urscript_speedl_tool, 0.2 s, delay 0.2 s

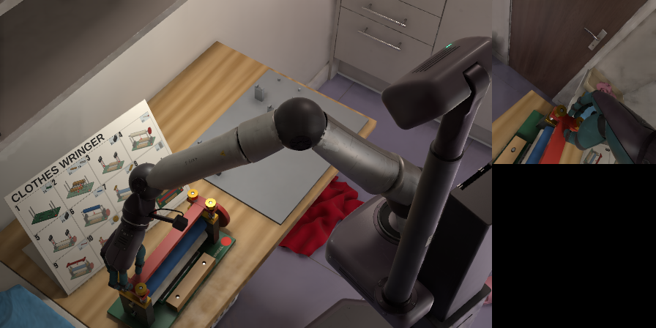R -249 1357 771, 1 100 0, -54 0 -84, 27, tips 16 27 125, 24 67 125, 7 71 127, -10 40 66, -22 39 60. Base. Camera 1534, 0 78 63, 100 0 0

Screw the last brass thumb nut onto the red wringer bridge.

speedl(in_tool([-0.007, 0.068, -0.001, 0.00, 0.00, 0.00]), a=5)
rq_move(187)
set_thumb([0.000, 0.000, 0.000])
set_index([-0.002, -0.006, 0.000])
set_middle([0.002, -0.008, -0.002])
set_ring([0.000, 0.000, 0.000])
set_little([0.000, 0.000, 0.000])
set_base([0.001, 0.001, -0.01])
